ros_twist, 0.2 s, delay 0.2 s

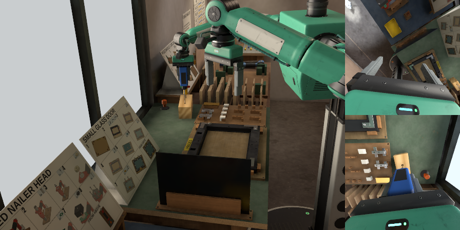R 559 -461 206, 0 2 -100, 100 -9 0, 42. L 463 420 466, -1 0 -100, 56 -83 0, 110. Base. Camera 594 1405 821, 2 -91 -41, -100 0 -6

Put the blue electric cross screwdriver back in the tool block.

right_twist: {linear: {x: -0.003, y: 0.002, z: -0.003}, angular: {x: 0.00, y: 0.00, z: 0.00}}
right_gripper: {position: 0.032}
left_twist: {linear: {x: 0.000, y: 0.000, z: 0.000}, angular: {x: 0.00, y: 0.00, z: 0.00}}
left_gripper: {position: 0.110}
cmd_vel: {linear: {x: 0.000, y: 0.000}, angular: {z: 0.00}}
